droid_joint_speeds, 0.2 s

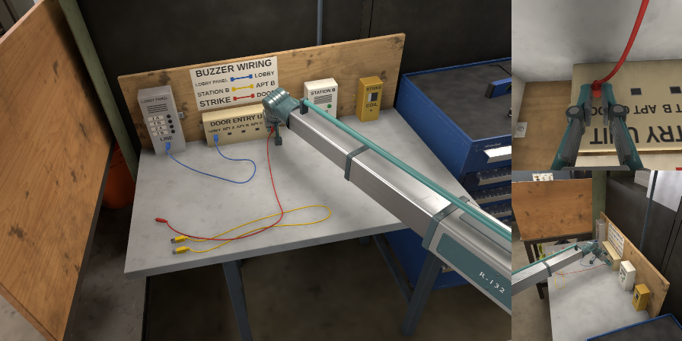R joints -24 92 218 218 -17 -58 29, 1007 364 64, 61 0 -79, 1 100 0, 11. Torso joints 574. Base. Camera -100 530 824, 76 -6 -65, -16 -98 -9

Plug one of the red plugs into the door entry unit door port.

[0.00, 0.00, 0.001, 0.001, 0.02, -0.03, -0.01, 1.00, 0.000, 0.000, 0.000, 0.00]
